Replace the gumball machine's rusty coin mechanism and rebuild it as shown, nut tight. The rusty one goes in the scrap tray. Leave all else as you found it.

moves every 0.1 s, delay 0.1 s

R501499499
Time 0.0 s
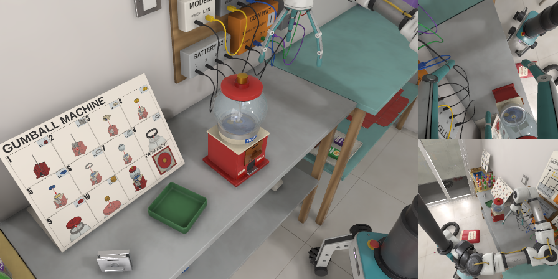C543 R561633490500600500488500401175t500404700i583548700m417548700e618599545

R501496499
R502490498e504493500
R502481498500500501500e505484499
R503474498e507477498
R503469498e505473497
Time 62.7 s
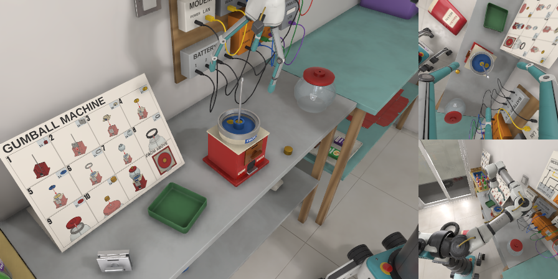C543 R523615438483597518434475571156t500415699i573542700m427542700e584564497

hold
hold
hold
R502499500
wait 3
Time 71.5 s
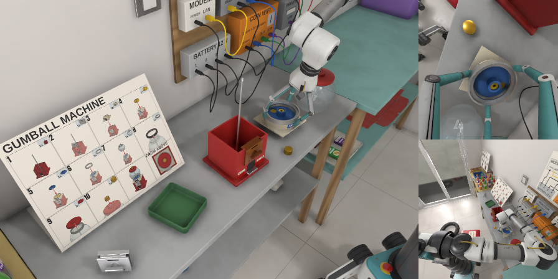C543 R564687484483597519433474570109t500453698i561535700m442532700e628587536

R500511497
R501509498
hold
hold
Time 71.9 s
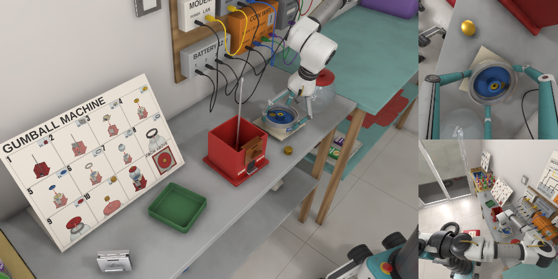C543 R564691483483597518434475571109t500453698i561535700m442532700e626587535

R502499499
hold
hold
R501500499t500512499i476489500m523490499
Rt500499500i500500501m500499500
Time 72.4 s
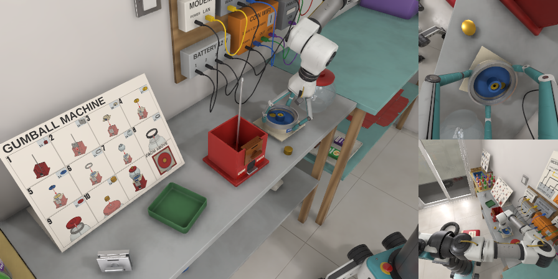C543 R564691483483597518434475571109t500454698i561535700m442533700e626587535

Ri501500500m499500500
Rt500498500i501500500m499500500
Rt500498500i501500500m499501500
Rt500498500i501501500m499501500
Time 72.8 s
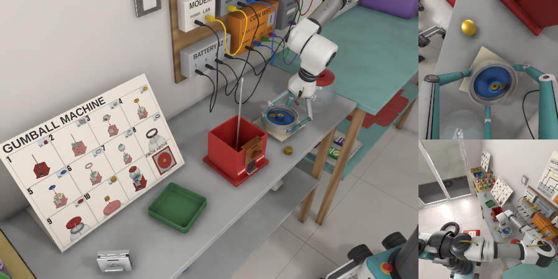C543 R564691483483597518434475571115t500451698i564536699m440533699e626587535

Rt500488500i507504500m493505500
Rt500478501i511507500m489507500
Rt500480501i508505500m492505500
Ri502501500m498502500
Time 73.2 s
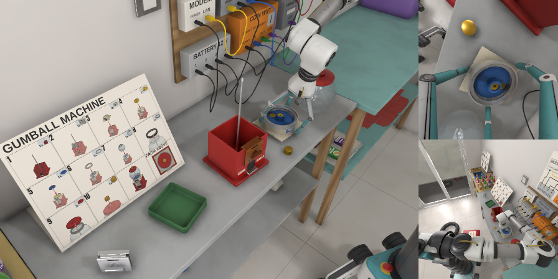C543 R564691483483597518434475571141t500433699i573542700m431539700e626587535

Ri497499500m502499500
Ri496498500m503498500
Ri496498500m504498500
Ri497498500m504498500
Ri497498500m504498500
Ri496498500m502499500
Ri496498500
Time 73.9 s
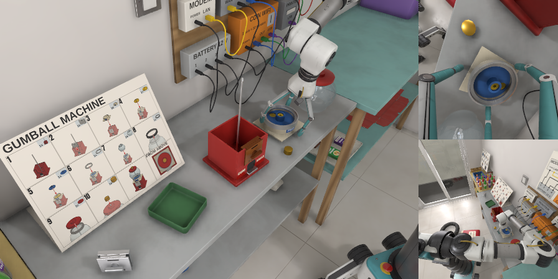C543 R564691483483597518434475571136t500427700i567538700m436537699e626587535

hold
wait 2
R502487499t500494500i504502500m495503500
R501474499t500492500i506504500m493504500
R501461495
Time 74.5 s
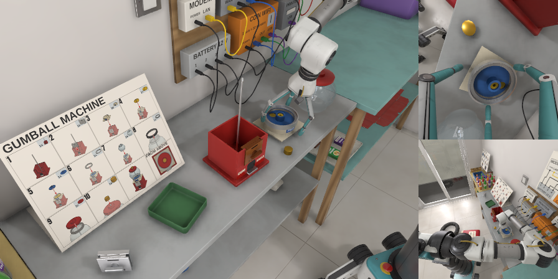C543 R564689483483597518434475571141t500423700i566538700m433538700e627587535

R500456489t500504500i497498500m504498500
R497457475t500511500i490494500m510494500
R495462462500500499500t500512500i490494500m510494500
R493468453t500512500i490494500m510494500
